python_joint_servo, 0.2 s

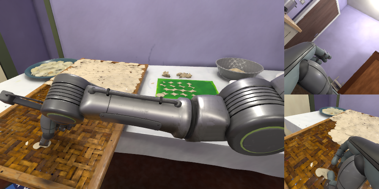R joints 40 9 61 -22 -65 90, 864 -319 69, 45 18 -87, 37 -93 1, 8, tips 20 37 128, 21 75 130, 8 51 88, -12 48 78, -25 47 71. L joints -6 9 112 -44 -12 129, 623 322 214, 88 -47 -2, -46 -85 -26, 114, tips 18 13 147, 25 -124 148, 5 -124 149, -15 -125 145, -33 -123 122. Torso joints 768. Camera 523 -33 412, 18 -84 -51, -98 -20 -1
right.servo_j([0.695, 0.150, 1.058, -0.382, -1.141, 1.573])
right.gripper.move(0.008)
right.move_thumb(0.020, 0.037, 0.128)
right.move_index(0.021, 0.075, 0.130)
right.move_middle(0.008, 0.051, 0.088)
right.move_ring(-0.012, 0.048, 0.078)
right.move_little(-0.025, 0.047, 0.071)
left.servo_j([-0.105, 0.165, 1.952, -0.762, -0.209, 2.247])
left.gripper.move(0.114)
left.move_thumb(0.018, 0.013, 0.147)
left.move_index(0.025, -0.124, 0.148)
left.move_middle(0.005, -0.124, 0.149)
left.move_ring(-0.015, -0.125, 0.145)
left.move_little(-0.033, -0.123, 0.122)
torso.move(0.768)

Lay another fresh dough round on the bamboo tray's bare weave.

right.servo_j([0.549, 0.205, 1.356, -0.305, -1.229, 1.525])
right.move_little(-0.025, 0.046, 0.070)
left.servo_j([-0.105, 0.164, 1.952, -0.762, -0.210, 2.247])
